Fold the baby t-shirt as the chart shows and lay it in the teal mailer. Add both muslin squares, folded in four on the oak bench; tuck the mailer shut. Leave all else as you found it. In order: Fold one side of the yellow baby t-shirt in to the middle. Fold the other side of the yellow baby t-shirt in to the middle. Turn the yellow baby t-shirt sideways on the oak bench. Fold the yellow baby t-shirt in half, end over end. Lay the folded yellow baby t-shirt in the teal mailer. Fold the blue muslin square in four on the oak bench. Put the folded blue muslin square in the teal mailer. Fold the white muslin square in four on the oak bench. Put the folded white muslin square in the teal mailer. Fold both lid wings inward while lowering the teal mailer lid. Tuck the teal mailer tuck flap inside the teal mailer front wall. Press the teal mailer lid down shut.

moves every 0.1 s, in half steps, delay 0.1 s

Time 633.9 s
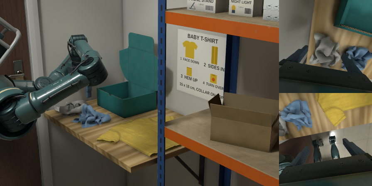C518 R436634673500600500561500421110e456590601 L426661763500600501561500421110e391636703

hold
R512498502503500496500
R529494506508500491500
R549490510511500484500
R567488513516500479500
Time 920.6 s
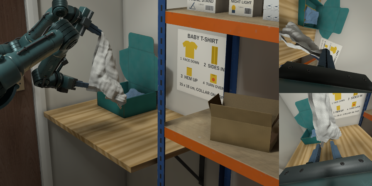C518 R440625678569535564568500426028e434557595 L458574696566556549545417534001e369591694

R500500500
hold
hold
R505502505
R512504511
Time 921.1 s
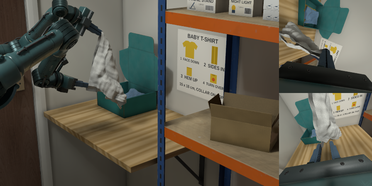C518 R440625678569535564568500426028e434557595 L458574696566556549545417534001e369591694

R517508516
R519510518
R519510518500500498500
R519510518e510524500
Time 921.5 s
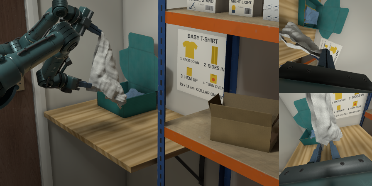C518 R444627682569534564568500426028e434559596 L458574696566556549545417534001e369591694

R517510518e515528497
R514506513e513522494
R507502505e507512497
hold
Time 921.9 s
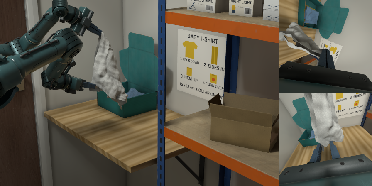C518 R447629684569534564568500426028e436564596 L458574696566556549545417534001e369591694

hold
hold
hold
hold
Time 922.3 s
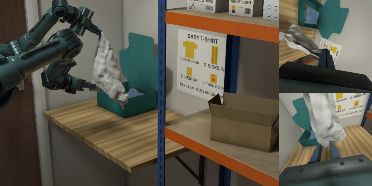C518 R447628684569534564568500426028e436564596 L458574696566556549545417534001e369591694

hold
hold
hold
hold
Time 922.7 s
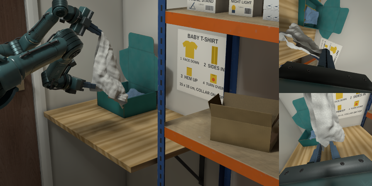C518 R447628684569534564568500426028e436564596 L458574696566556549545417534001e369591694

hold
hold
hold
hold
R495498495496498497500
